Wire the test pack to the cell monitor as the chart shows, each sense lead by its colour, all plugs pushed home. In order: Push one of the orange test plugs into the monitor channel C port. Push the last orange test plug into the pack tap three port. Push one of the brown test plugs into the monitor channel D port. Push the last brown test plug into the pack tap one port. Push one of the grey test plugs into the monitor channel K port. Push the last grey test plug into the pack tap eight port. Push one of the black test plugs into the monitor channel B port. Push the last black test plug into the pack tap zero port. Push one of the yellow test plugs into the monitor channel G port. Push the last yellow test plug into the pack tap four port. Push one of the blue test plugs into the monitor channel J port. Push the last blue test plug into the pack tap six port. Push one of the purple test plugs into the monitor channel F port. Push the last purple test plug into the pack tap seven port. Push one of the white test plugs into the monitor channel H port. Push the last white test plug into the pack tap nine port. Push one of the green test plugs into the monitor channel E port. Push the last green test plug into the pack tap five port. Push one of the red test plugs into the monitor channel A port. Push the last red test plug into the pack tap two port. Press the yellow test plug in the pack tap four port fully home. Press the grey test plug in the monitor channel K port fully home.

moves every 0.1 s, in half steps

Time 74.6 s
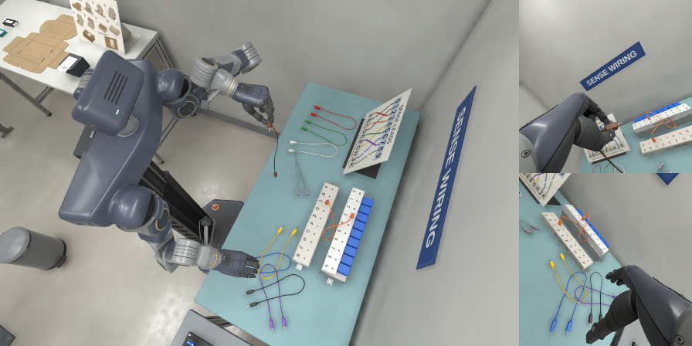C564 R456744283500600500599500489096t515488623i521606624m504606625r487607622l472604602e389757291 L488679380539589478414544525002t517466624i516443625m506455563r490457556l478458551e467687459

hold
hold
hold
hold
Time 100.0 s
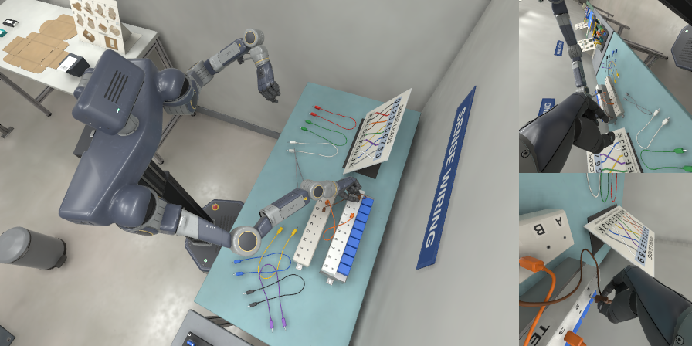C564 R567769346569559459544511589000t515537624i516559625m507545563r490544555l478542551e464718294 L493726443555582484528500596010t515471624i515435626m507456574r490459566l479461560e411720477

R498502495t503521492i504479491
R497496497
R497492497i504478491
R497488497t502517494i501482493
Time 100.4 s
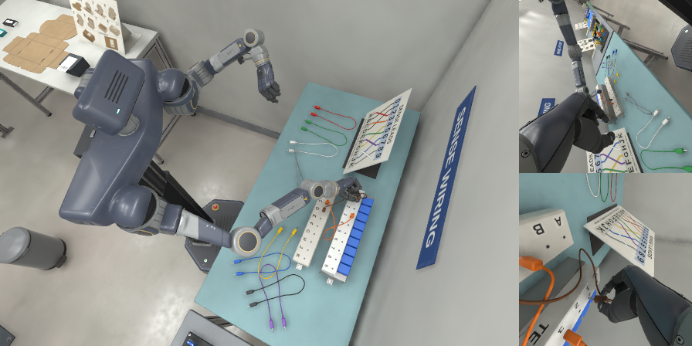C564 R567769346569559458544511589000t515537624i517559625m507545563r490544555l478542551e464718294 L494726443555582484528500596010t515471624i515435626m507456574r490459566l479461560e411720477

R497486497t501510497i499489496
R496490498t501509497i500490497
hold
Ri502490497
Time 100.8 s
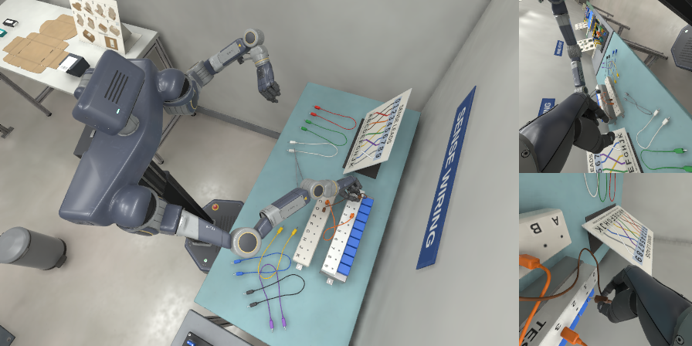C564 R567767346569559458544511589001t515536624i516559625m507545563r490544555l478542551e464717293 L493726443555582484528500596010t515471624i515435626m507456574r490459566l479461560e411720477

hold
hold
hold
hold
R496500498
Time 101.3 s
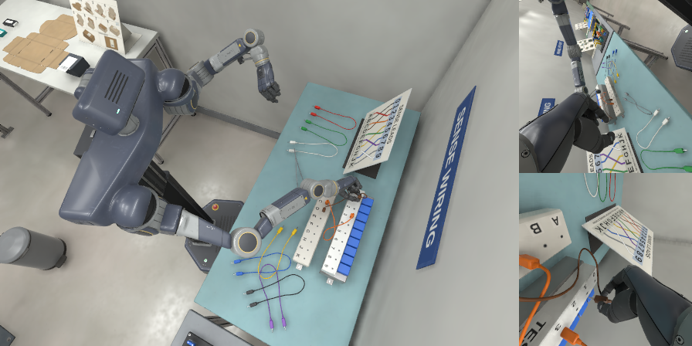C564 R567767346569559458544511589001t515536624i516560626m507545563r490544555l478542551e464717293 L493726443555582484528500596010t515471624i515435626m507456574r490459566l479461560e411720477

hold
hold
R497498497511500494500
R495500496524500488500
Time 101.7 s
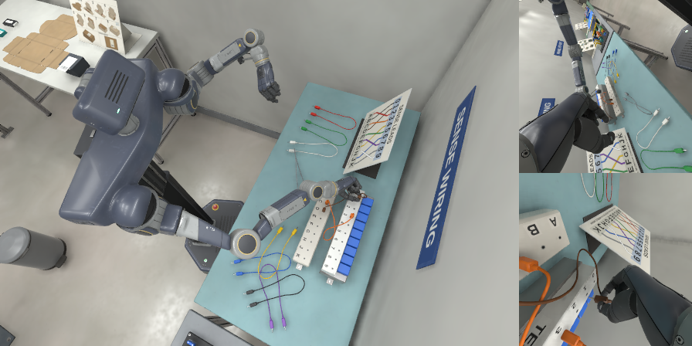C564 R567767346571560462545504589001t515536624i516560626m507545563r490544555l478542551e463719292 L494726443555582484528500596010t515471624i515435626m507456574r490459566l479461560e411720477

R494500493528500485500t501511497i501488496
R493500495525500486500t501510497i501489496
R495500496516500492500
hold
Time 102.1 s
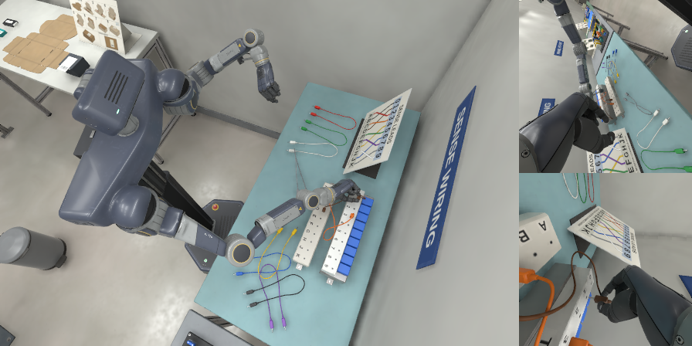C564 R567768346575559471544487589001t514536624i516559625m507545563r490544555l478542551e457727289 L493726443555582484528500596010t515471624i515435626m507456574r490459566l479461560e411720477

hold
hold
R496500498497500503500
R496504498496500505500
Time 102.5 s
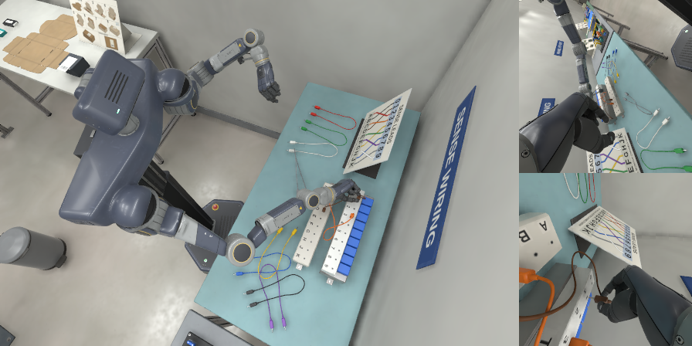C564 R567768346575559470544489589001t514536624i516559625m507545563r490544555l478542551e457726289 L494726443555582484528500596010t515471624i515435626m507456574r490459566l479461560e411720477

R496506498497500503500
R496508498
R496508498
R496506498
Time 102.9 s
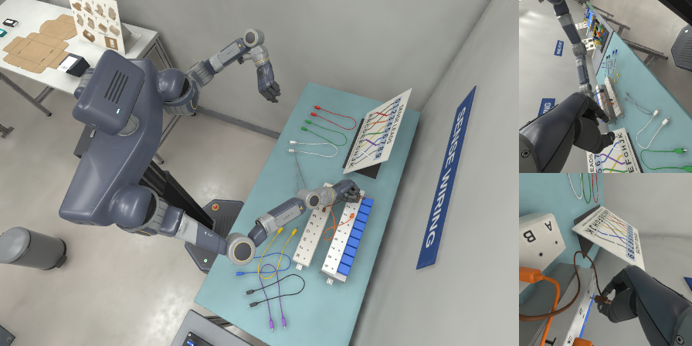C564 R567770346574560469544491589001t514536624i516559625m507545563r490544555l478542551e458726290 L493726443555582484528500596010t515471624i515435626m507456574r490459566l479461560e411720477

hold
Rt502511496i502488496
Rt502513495i502486495
Rt503516494i503484494
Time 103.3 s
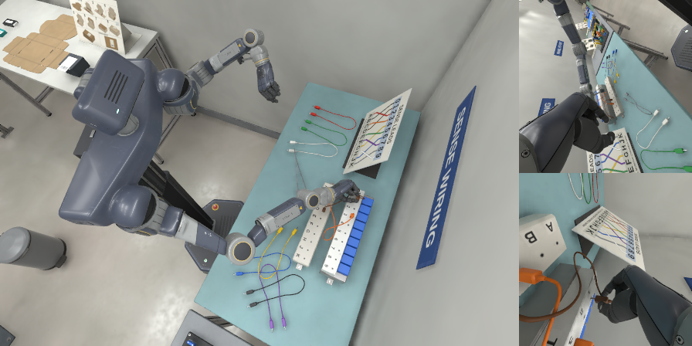C564 R567770346574560470544491589000t514537624i516559625m507545563r490544555l478542551e458726290 L493726443555582484528500596010t515471624i515435626m507456574r490459566l479461560e411720477

R498504495t503521492i504479491r500500501
R497512490t505531485i506469484m500500501
R495522485t506536481i507464480
R494532482
